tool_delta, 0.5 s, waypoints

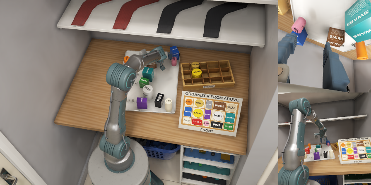R -16 1417 1343, -4 78 63, -100 1 -8, 75. Base. Camera 1526, -7 79 61, 100 9 0

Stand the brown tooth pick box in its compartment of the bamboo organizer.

R476575525491504490500 B500500500
